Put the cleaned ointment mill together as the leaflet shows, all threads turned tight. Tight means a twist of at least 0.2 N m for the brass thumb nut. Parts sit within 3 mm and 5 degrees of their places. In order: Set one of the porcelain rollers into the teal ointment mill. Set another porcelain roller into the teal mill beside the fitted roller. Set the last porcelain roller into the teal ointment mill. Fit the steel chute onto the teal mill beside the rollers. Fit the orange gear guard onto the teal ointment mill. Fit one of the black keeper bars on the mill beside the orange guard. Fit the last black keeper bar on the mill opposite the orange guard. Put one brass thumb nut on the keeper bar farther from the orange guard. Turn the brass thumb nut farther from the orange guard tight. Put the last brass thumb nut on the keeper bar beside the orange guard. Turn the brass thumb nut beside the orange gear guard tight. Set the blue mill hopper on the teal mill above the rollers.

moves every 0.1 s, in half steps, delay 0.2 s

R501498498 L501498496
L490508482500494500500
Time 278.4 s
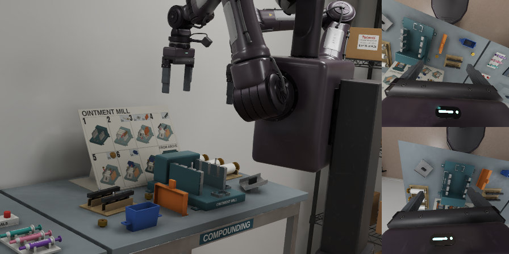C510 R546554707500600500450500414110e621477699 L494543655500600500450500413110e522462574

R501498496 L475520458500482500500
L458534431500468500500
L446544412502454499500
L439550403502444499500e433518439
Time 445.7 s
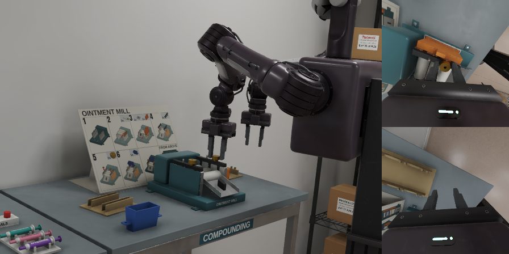C510 R571602768500600500597500475040e642512760 L532604709500600500597500477032e521506640

L499498496500384500500e495522504
L501498498500384500500e504506507
L503498497500384500500e504504507
L503498497500384500500e504502505
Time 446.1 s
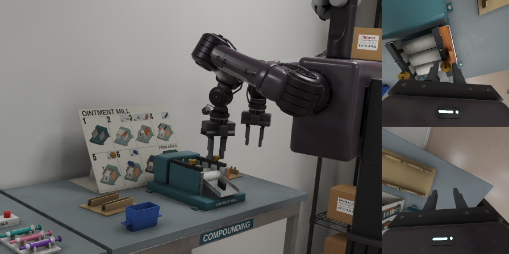C510 R571602768500600500597500475040e642512760 L532604709500600500579500561032e518510639

L501498498500382500500e504502505
L501500496500382500500e504502505
L501500496500384500500e504502505
L501498496500384500500e504504507
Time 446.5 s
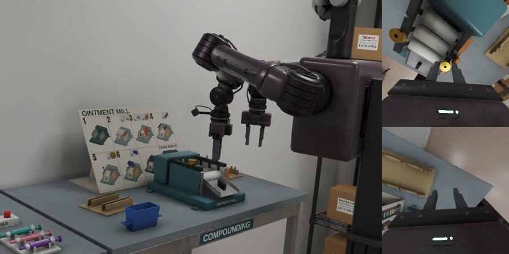C510 R571602768500600500597500475040e642512760 L532604709500600500501500600032e518510640

L501498498500384500500e504504505
L501498498500384500500e504502505
L501498496500384500500e503500503
L501498496500384500500e503500503
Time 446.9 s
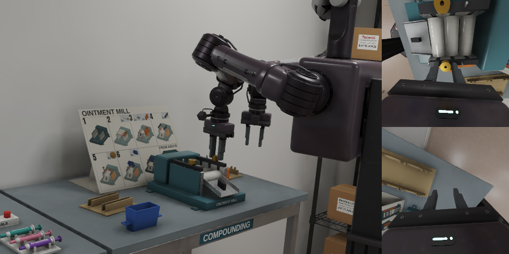C510 R571602768500600500597500475040e642512760 L532604709500600500423500564032e519511640

L499500496500384500500e503500503
L499498498500382500500e501506504
L501498498500386500500e501506504
L501500496500424500500
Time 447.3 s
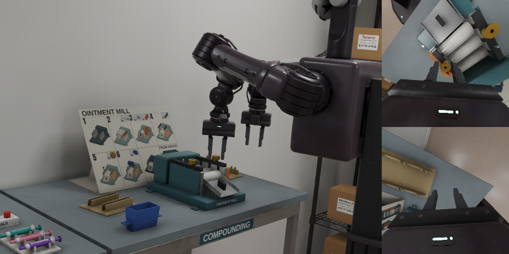C510 R571602768500600500597500475040e642512760 L532604709500600500402500480032e519511640

L501500496500472500500
hold
L501498498502500499500
hold
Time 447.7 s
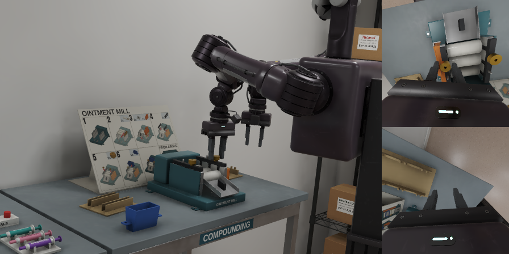C510 R571602768500600500597500475040e642512760 L532604709500600500415500448032e518511640

L501498496500500500486
hold
hold
hold
hold
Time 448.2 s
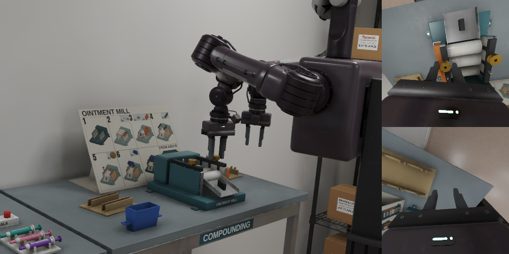C510 R571602768500600500597500475040e642512760 L532604709500600500415500448032e518511639

hold
L501500498500504500500
L501500498500538500492
L501500498500580500500e514478506
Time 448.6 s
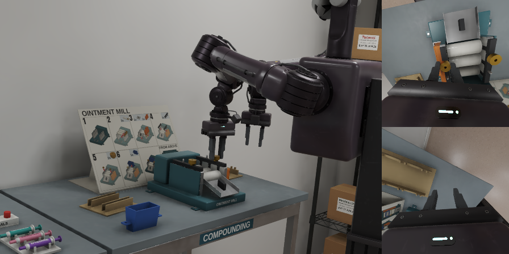C510 R571602768500600500597500475040e642512760 L532604709500600500414500449026e518511640

L501500498500600500500
L501500498500606500500
L501500498500606500500e521470506
L501500498500606500500
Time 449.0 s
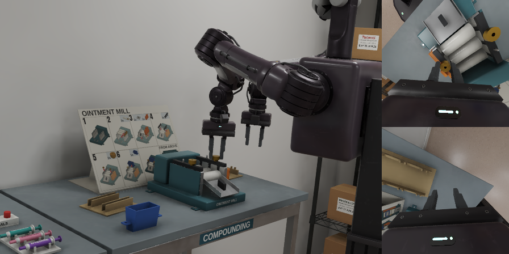C510 R571602768500600500597500475040e642512760 L532604709500600500401500516026e521506640

L501500498500608500500
L501500498500606500500e525472507
L501500498500606500500
L503500497500606500500e512490505
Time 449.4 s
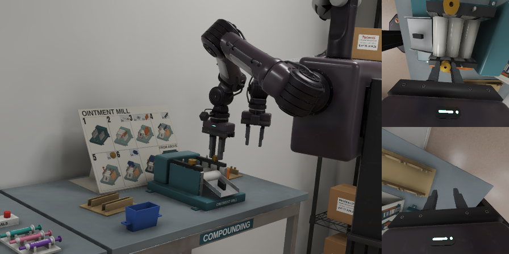C510 R571602768500600500597500475040e642512760 L532604709500600500445500583026e526499641

L503500497500606500500e503502503
L503500497500608500500e501504502
L503500497500608500500e497510503
L503500497500606500500e499506502
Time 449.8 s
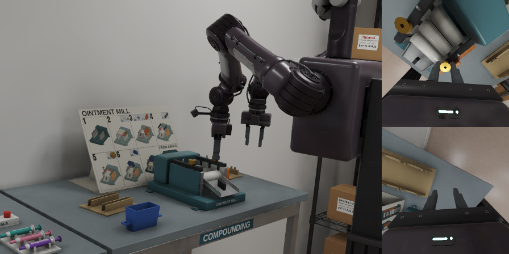C510 R571602768500600500597500475040e642512760 L532604709500600500523500597026e528497641

L503500497500606500500e503502503
L503500495500606500500e501504504
L503500495500606500500e499506504
L503500495500606500500e499508504
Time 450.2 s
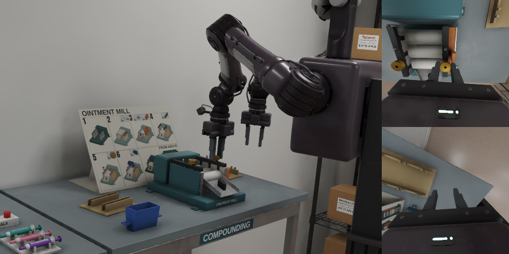C510 R571602768500600500597500475040e642512760 L532604709500600500587500550026e527497641

L503500495500606500500e501506504
L501500498500606500500e504502505
L502498499500572500500
L502498499500528500500
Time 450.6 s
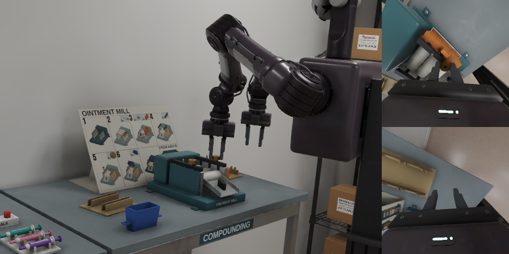C510 R571602768500600500597500475040e642512760 L532604709500600500596500471025e528497641

hold
hold
L501498498500534500500e494510502
L501498498500562500500e494510502
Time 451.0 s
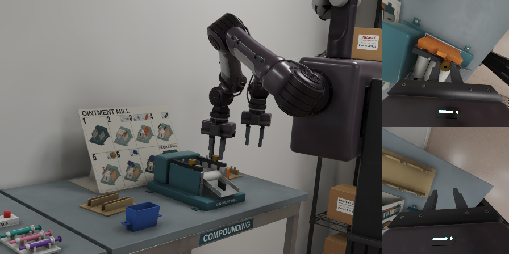C510 R571602768500600500597500475040e642512760 L532604709500600500592500460024e528496642

L501498498502546499500
L501498496500518500500
hold
hold
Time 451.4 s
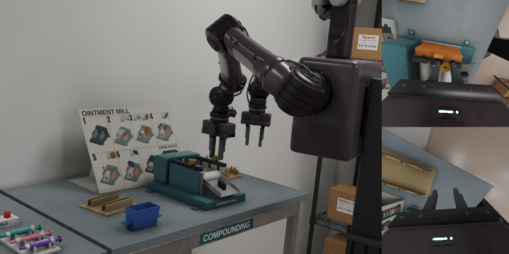C510 R571602768500600500597500475040e642512760 L532604710500600500576500436026e527497641

hold
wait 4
L500498494500538500500e503500503
L500498494500574500500e505500503
L501498498500586500500e503504503
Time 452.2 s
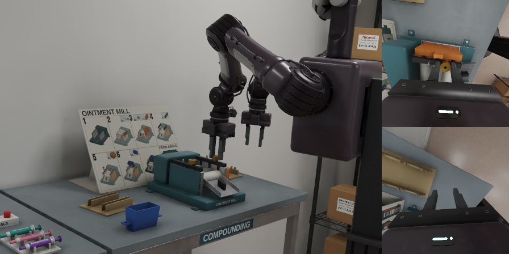C510 R571602768500600500597500475040e642512760 L532604709500600500569500427026e527497641

L503498497500586500500e499508504
L503498497500586500500e501502504
L503498495500582500500
L501498496500552500500
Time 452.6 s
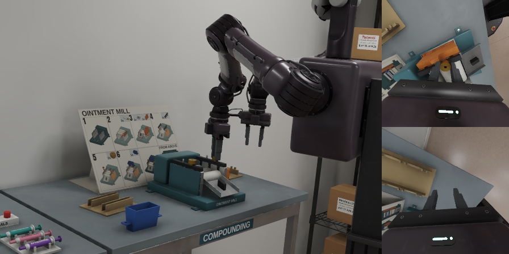C510 R571602768500600500597500476040e642512760 L532604709500600500511500401026e527497641

hold
L501498496500504500500
hold
L501498496500502500540
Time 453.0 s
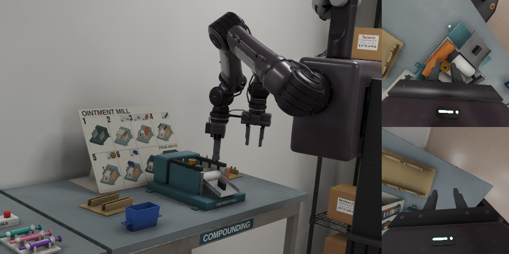C510 R571602768500600500597500475040e642512760 L532604709500600500489500401026e529495642

L501498496500502500540
L501498496500502500540
L501498496500500500538
hold
hold
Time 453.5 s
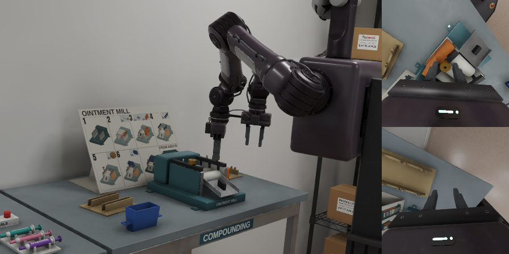C510 R571602768500600500597500475040e642512760 L532604709500600500488500401051e529495642

L501494498
L501474496
L497452489500496500500
L480448460500490500500
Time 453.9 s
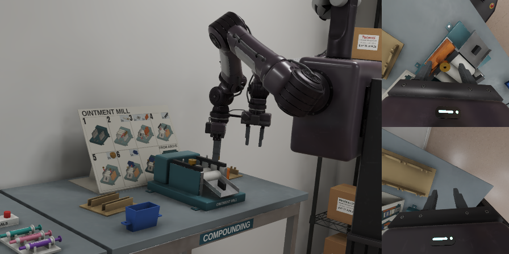C510 R571602768500600500597500475040e642512760 L532603709500600500488500401068e529494641

L461458428500484500500
L447480407500478500500
L443500400500476500500
L443510400500474500500
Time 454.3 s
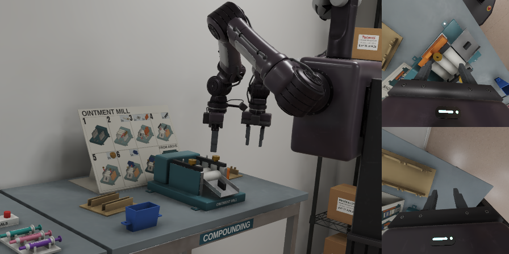C510 R571602768500600500597500475040e642512760 L526593699500600500498500400068e523487627

L443514400500472500500
L445514400500472500500e455520413
L445514400500472500500e448544403
L442516398500470500500e453556399
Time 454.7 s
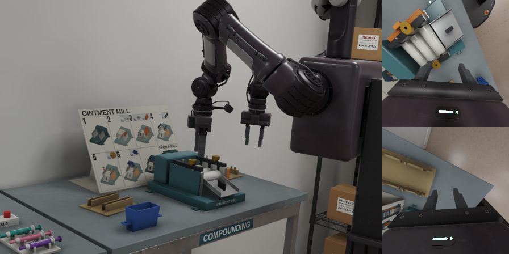C510 R571602768500600500597500475040e642512760 L513596677500600500518501402068e514488607

L442516398500468500500e465558400
L442514398498470501500e479550404
L442514398498470501500
L445514400500472500500
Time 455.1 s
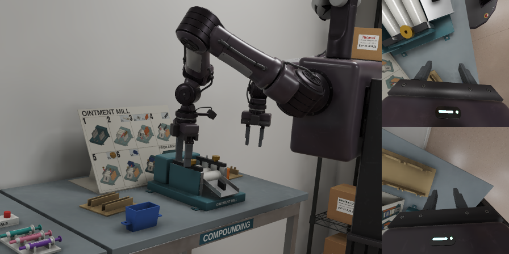C510 R571602768500600500597500475040e642512760 L500600655500600501541501409068e506500583

L445514400500472500500e508542416
L443520400498474501500
L444528404498476501500
L453538420500480500500
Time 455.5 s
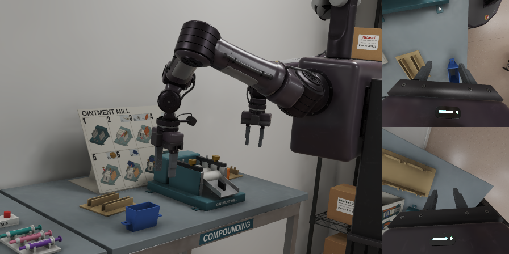C510 R571602768500600500597500475040e642512760 L487603633500600501560500420068e508508564

L467546439500484500500e505540469
L483544465499490502500e498538486
L496538487499494502500e494526500
L499520498
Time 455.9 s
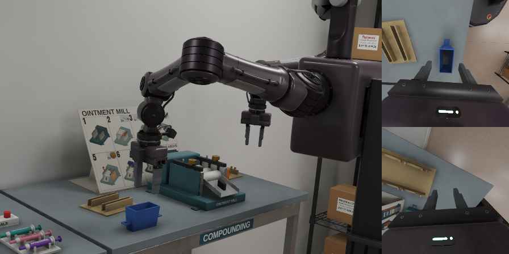C510 R571602768500600500597500475040e642512760 L478612616501600500570500429068e510517555

L502504499
hold
hold
L502500499
